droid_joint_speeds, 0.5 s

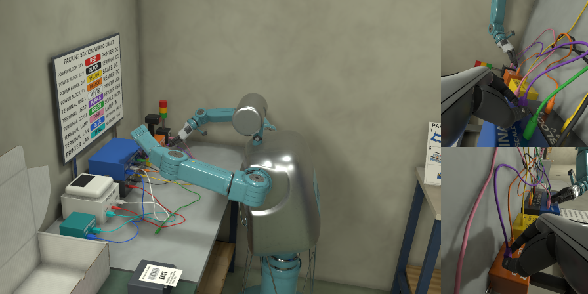R joints 117 75 -111 73 155 -49 -137, 639 -457 43, 75 3 -66, 1 100 5, 5, tips 15 33 124, 15 60 126, 7 45 65. L joints 117 2 -95 53 -51 45 110, 665 -124 122, 41 -25 -88, 21 96 -18, 1, tips 23 -37 123, 16 -60 125, 6 -45 63. Torso joints 139. Base. Camera -2 1637 974, 16 -90 -40, -98 -19 4

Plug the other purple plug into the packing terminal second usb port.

[0.01, 0.01, 0.00, 0.01, -0.01, 0.00, 0.01, 1.00, 0.000, 0.000, 0.000, 0.000, 0.000, 0.000, 0.000, 0.000, 0.000, -0.05, -0.12, 0.11, -0.32, 0.07, 0.22, -0.27, 1.00, 0.000, 0.000, 0.000, 0.000, 0.000, 0.000, 0.000, 0.000, 0.000, 0.000, 0.000, 0.000, 0.000]
